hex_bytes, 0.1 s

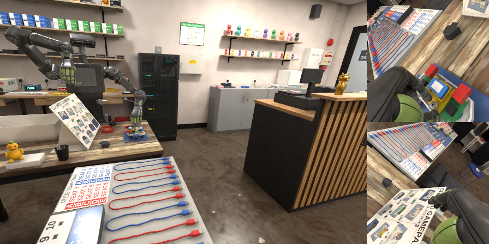R -710 137 1131, 0 100 0, 41 0 -91, 96, tips 15 -12 123, 21 106 124, 4 106 125, -13 107 122, -28 104 102. L -329 434 1149, 0 100 0, -1 0 100, 8, tips 15 -31 125, 16 -63 125, 6 -44 74, -10 -41 66, -21 -39 60. Base. Camera 1244, 1 32 95, 100 -4 0

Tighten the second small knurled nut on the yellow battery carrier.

8008008008008008000008008008008008008008008008008008008008008008008007FF7DD800800800E99800800800800800800800800800800800800800800800800800800
